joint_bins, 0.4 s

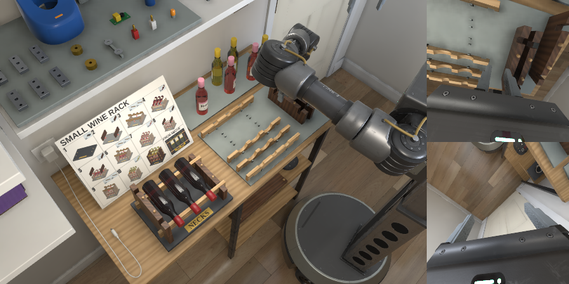R joints 142 54 -141 119 -71 21 -172, 431 -421 291, 0 0 -100, 68 74 0, 110. L joints 99 3 -111 97 -68 4 -6, 485 30 136, 3 0 -100, -17 -99 0, 28. Torso joints 874. Base. Camera 135 903 1216, 34 -42 -84, -78 -62 0

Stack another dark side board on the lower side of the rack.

128 128 128 128 128 128 128 255 119 107 127 104 128 132 127 64 128 128 128 128
